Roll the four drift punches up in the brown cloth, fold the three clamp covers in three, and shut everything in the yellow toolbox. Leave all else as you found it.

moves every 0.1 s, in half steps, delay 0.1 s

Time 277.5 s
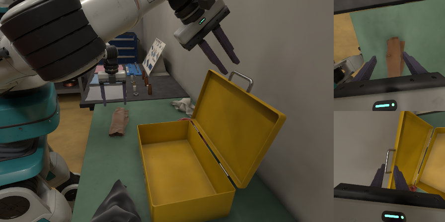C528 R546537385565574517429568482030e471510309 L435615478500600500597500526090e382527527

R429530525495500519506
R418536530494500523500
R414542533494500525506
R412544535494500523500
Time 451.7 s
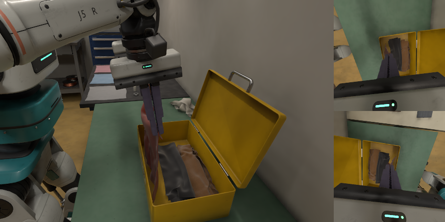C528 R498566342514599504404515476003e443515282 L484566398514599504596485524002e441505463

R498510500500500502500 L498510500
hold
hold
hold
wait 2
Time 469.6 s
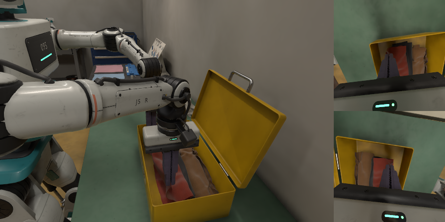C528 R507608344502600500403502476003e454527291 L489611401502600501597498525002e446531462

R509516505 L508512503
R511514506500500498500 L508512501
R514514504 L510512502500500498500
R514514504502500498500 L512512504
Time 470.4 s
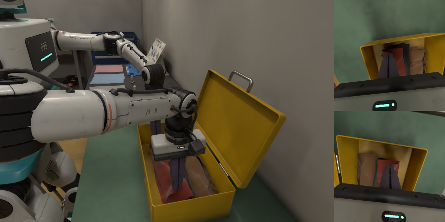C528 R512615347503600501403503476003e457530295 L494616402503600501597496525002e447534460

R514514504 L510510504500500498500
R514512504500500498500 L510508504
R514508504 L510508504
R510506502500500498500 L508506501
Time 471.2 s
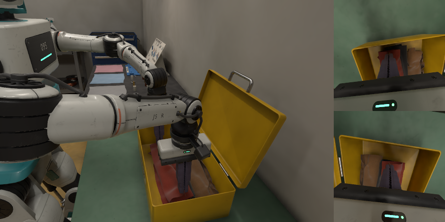C528 R517619348505600501403505476003e460532298 L497619403505600501597495525002e446536459

hold
R502500500500500500510 L502500500500500500510
R502500500500500500517 L504500501500500500517
R504500501 L506500501
R506500501500500500530 L508500501500502500530
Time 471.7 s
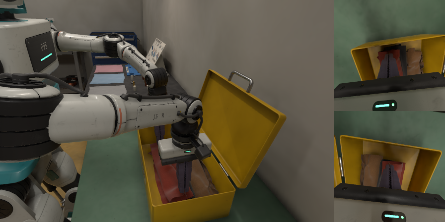C528 R517619348505600501403505476003e460532298 L497619403505600502597494525002e446536459

R510500504e505494509 L508500501
R512500504500500500515 L510500504500500500521
R512498504 L512500504
R510500504500500500505 L512498502500500500506
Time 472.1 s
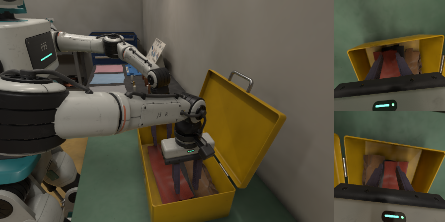C528 R519619349505600501403505476045e461531300 L500619404505600502597495524044e446537458

R510500502 L510498502e499494494
R508496501 L510496502
R508486501 L510486502
R506476501500500498500 L506476503500500498500
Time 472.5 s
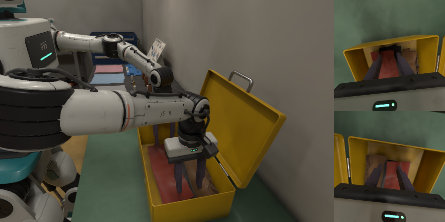C528 R521618349505600501403505476050e462531301 L502618404505600501597495524050e446536456

R504464503501500496500 L504462503
R500452500501500496497 L502452500501500496497
R494440497501500496500 L500440500501500496500
R488434496501500496500 L496432499501500496500e498454510
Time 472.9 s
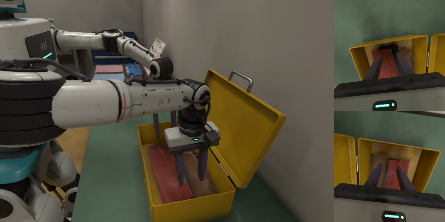C528 R522609349508600502403508476050e461528300 L502609405508600502597492524050e447532457

R486440496 L494438499501500496496
R488454496500500498500 L496452499
R494474499 L498474500
L500492500
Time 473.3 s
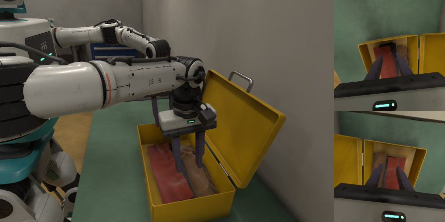C528 R519597348511599502404511476047e458524296 L502597404510599502597490524046e446524460

hold
hold
hold
hold
L498494516502504498500
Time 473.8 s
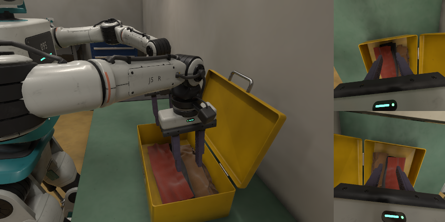C528 R519596348510599502404511476047e457523296 L502596405510599502597490524046e446523460

L495486534503508496500
L491478555503514496500
L489474569505520497497
L490476579505524495500e480476578
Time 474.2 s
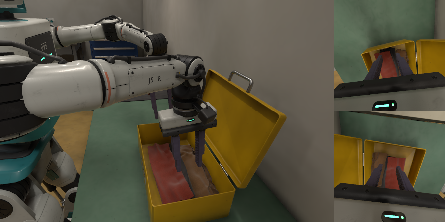C528 R519597348510599502404510476047e457523296 L500593414513599503598487515046e445521468

Re500492502 L489478585505528495500e476476579
L491488586507528497500
L493496582509528497500
L496502580509530497500
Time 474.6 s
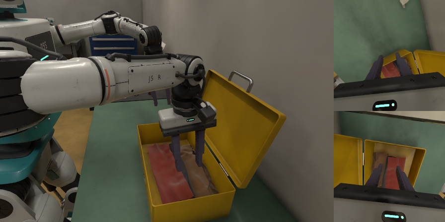C528 R519596349510599502404511476047e457522296 L498589432518598504598482494043e439517486

L498504579509532495500
L500506577509530495500
L502506577509530497500e468498548
L502508575509532497500
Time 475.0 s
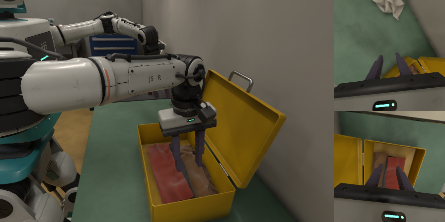C528 R519596349510599502404511476047e457522296 L498590450523597506593480469043e432518499

L503506573510532498497
L503508573510532498500
L505510572510532498500
L505512572511532496500
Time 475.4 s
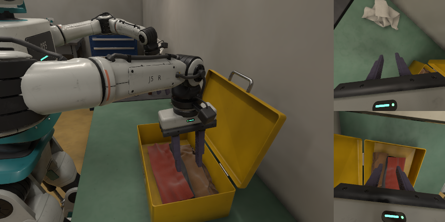C528 R519597348510599502404511476047e457522296 L499592466526596506582481446040e425519509

L505512572511532496500
L503514571510532498500e467504529
L503516571512530498500
L505520570512530498500
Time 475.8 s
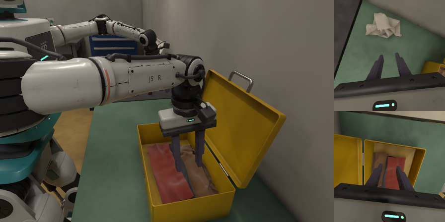C528 R519597348510599502404511476047e457522296 L500595482530595507565485426040e417521517

L503530569512530498497
L503538569512530498500
L504542565512530498500
L505540559510528498500
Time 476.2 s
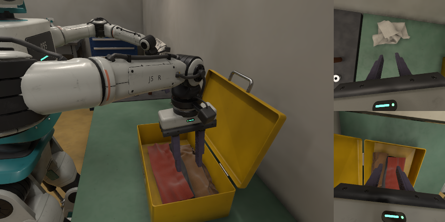C528 R519597348510599502404511476047e457522296 L500602498533594509546492411037e411525522

L504538553510526498500
L503530543509520497500
L502520529506514499500
L500510514
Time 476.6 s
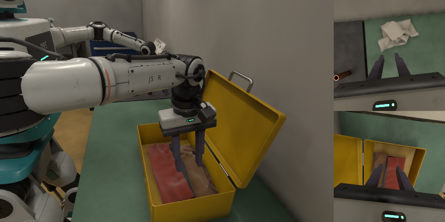C528 R519597349510599502404511476047e457522296 L501609509536593509529498404037e407530525

hold
hold
L500500500484458496500e502494498
L500500500467418491500
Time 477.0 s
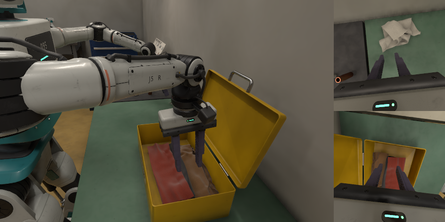C528 R519597348510599502404511476047e457522296 L501610510536593509532497405037e407530525

L500500498463406490500
L500500500463404492500
L500500500463404492500e500504500
L502500500463404490500
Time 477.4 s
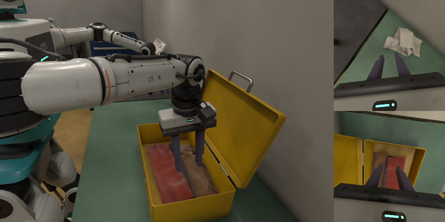C528 R519596349510599502404511476047e457523296 L501610510536593509585472455037e407531525

L500500500463404490500
L500500500463404490500e496502501
L500500500463404490500
L500500498463406490500
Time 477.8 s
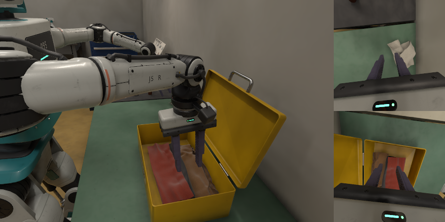C528 R519597349510599502404511476047e457522296 L501610510536593509587463532037e407532525

L500502500461406490500
L500500500461404490500e500502502
L500500500463404492500
L500498500465412492500
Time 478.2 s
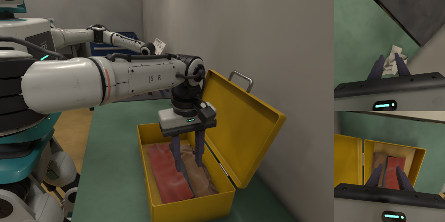C528 R519597349510599502404511476047e457522296 L501610510536593509537477590037e406533526

L500500500479446495500
L500500500494482499500
L500500500
L500500500500500500500
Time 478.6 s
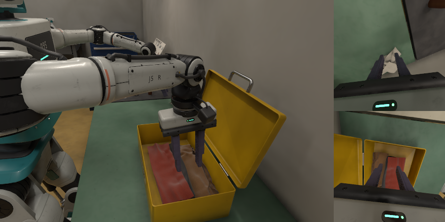C528 R519597348510599502404511476047e457522296 L501610509536593509505488599037e406535525

hold
hold
L502504502498496502500
L505508505495490505500
L509512507493486509500
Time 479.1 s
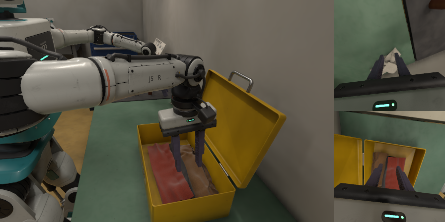C528 R519596348510599502404511476047e457522296 L502611510535593509502490599037e407535525

L511516510490480511500
L510520512488476514500
L512522514488474514500
L514522514490472515500
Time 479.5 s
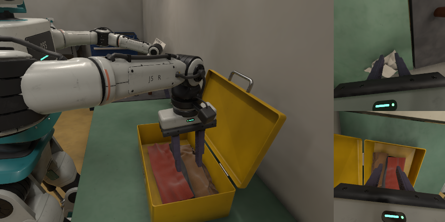C528 R519597348510599502404511476047e457522296 L504615512524597506487498599037e413536521

L512522512491472517500
L512520512494474515500
L513518510494478513500
L509514509496482510500
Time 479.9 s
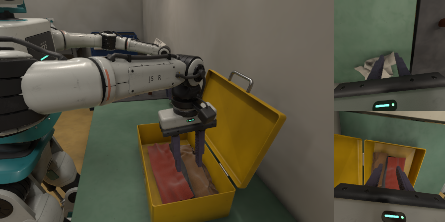C528 R519597348510599502404511476047e457522296 L507619515512599503467501594037e424539512

L505508507499488506500
L503504505499494504500
hold
L500500500
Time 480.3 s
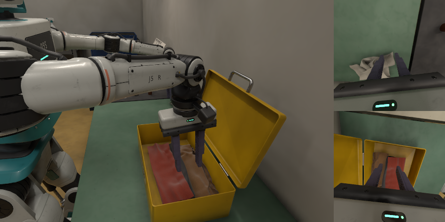C528 R519597348510599502404511476047e457522296 L508621516507600501459501591037e430542505

hold
hold
L502504500500500500497
L507510497
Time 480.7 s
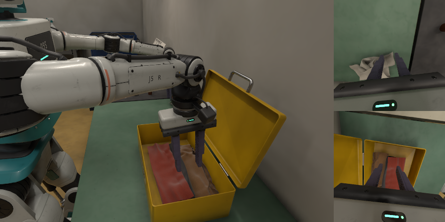C528 R519597348510599502404511476047e457522296 L508621516507600502459501591037e430542505

L509516495500500502500
L509520495
L507520495
L504518499500500500500
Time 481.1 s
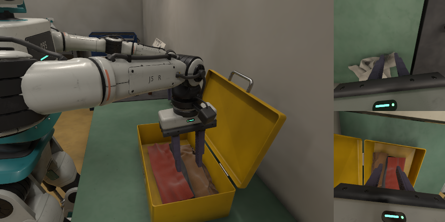C528 R519597348510599502404510476047e457522296 L510625515506600501459501591034e433544500

L504518501
L504516499
L502510500
L500508500
